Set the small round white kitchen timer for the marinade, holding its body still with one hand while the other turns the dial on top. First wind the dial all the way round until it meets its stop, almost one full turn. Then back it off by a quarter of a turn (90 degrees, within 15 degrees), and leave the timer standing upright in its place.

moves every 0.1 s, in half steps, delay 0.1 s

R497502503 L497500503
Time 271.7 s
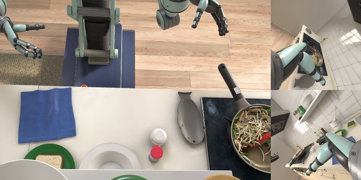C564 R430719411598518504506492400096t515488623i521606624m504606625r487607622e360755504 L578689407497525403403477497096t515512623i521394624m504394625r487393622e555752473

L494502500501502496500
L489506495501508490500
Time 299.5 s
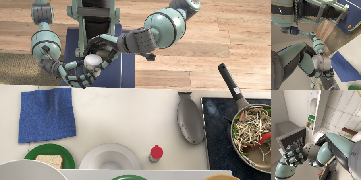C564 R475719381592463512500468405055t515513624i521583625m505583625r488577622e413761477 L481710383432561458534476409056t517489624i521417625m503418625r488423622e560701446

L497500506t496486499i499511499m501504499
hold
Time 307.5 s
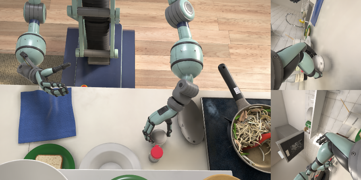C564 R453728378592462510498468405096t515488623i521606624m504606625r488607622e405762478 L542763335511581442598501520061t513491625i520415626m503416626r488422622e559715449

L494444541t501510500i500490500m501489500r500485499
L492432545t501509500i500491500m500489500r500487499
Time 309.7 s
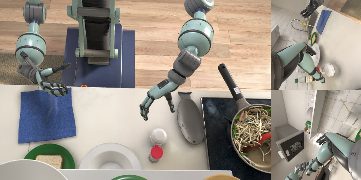C564 R453728378592462510498468405096t515488623i521606624m504606625r488607622e405762478 L539740350511580442598501520090t515507625i520404627m504400625r487399622e579713460

done
